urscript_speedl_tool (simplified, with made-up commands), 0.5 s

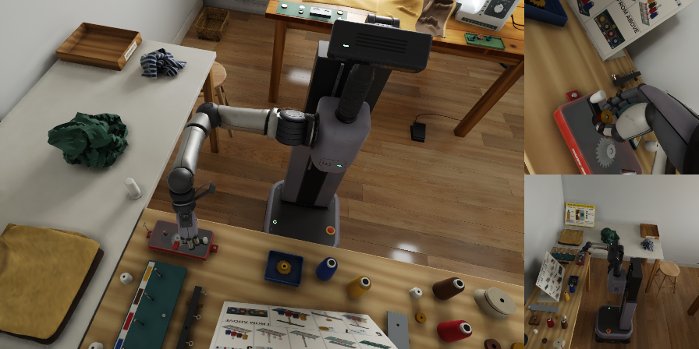R -156 897 352, 0 100 -1, 15 -1 -99, 21, tips 13 23 104, 20 55 105, 6 58 105, -8 33 55. Base. Camera 1728, 5 83 55, 100 -6 0

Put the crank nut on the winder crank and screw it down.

speedl(in_tool([0.003, 0.001, 0.000, 0.00, -0.01, 1.93]), a=5)
rq_move(250)
set_thumb([0.004, 0.032, -0.012])
set_index([-0.004, -0.018, -0.007])
set_middle([-0.003, -0.019, -0.006])
set_ring([0.000, 0.000, -0.006])
set_base([0.000, 0.000, 0.000])
